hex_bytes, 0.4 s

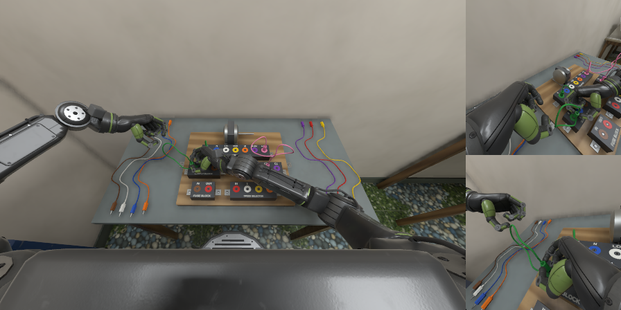R -158 511 296, -83 51 -21, -24 2 97, 3, tips 17 34 107, 18 60 107, 6 43 69, -10 40 62, -21 40 56. L -247 431 348, 54 81 -25, -42 0 -91, 12, tips 17 -28 106, 18 -66 108, 6 -44 74, -10 -40 66, -21 -39 59. Base. Head 0 56. Camera 582, 0 83 56, 100 0 0

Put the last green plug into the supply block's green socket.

800800800800800800E768057F27F48078107FB8007FF825801807812801801827805804800800800800DE6800800800800800800800800800800800800800800800800800800800800
